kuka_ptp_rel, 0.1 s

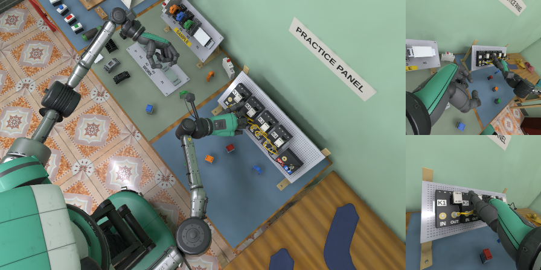R joints 96 4 -98 65 25 -81 118, 713 7 128, 54 2 -84, 67 -61 41, 0, tips 65 96 80, 22 55 80, 5 55 84, -12 51 79, -29 49 69. L joints 79 39 -30 47 102 -93 14, 620 271 239, -37 -80 -47, -93 29 23, 12, tips 18 -28 106, 18 -66 108, 6 -44 74, -10 -40 66, -22 -39 60. Torso joints 217. Base. Camera 382 -212 1125, 19 23 -95, 77 -64 0

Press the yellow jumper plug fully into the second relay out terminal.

R: PTP_REL {A1 -0.22, A2 -0.25, A3 -0.04, A4 -0.80, A5 -0.06, A6 0.53, A7 -0.13}
L: PTP_REL {A1 0.26, A2 -0.23, A3 -0.12, A4 -0.54, A5 -0.12, A6 -0.05, A7 -0.21}
L: GRIP(11.9)
